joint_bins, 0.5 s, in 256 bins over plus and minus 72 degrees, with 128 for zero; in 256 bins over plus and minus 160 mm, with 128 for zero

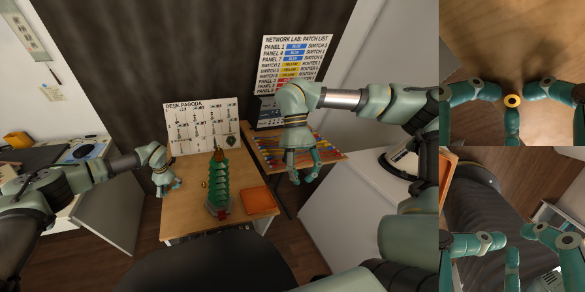R joints 114 58 -112 111 -101 136 4, 307 -315 261, -59 1 -80, -80 3 59, 22, tips 0 -16 133, 18 10 147, -18 11 146. L joints 77 23 -98 80 -127 90 -58, 545 117 -1, 0 1 -100, -1 -100 -1, 27, tips 0 22 132, 19 -11 132, -19 -11 132. Torso joints 331. Base. Camera 108 -22 614, 73 -18 -66, -24 -97 0

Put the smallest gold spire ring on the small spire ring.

128 128 128 128 128 128 128 39 128 128 128 128 128 128 128 128 128 128 128 128 128 128 128 128 21 128 122 128 121 132 128 133 131 128 128 128 128 128
